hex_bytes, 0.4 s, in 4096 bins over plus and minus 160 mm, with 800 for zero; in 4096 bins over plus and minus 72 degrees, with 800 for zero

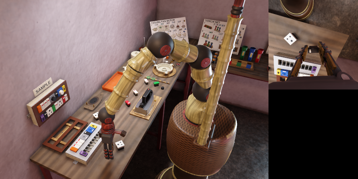R -134 1027 781, 0 100 -1, -15 -1 -99, 43. Base. Camera 1122, 0 61 80, 100 0 0

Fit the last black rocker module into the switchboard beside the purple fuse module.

43F6E57567FF8003E8BFE800800800
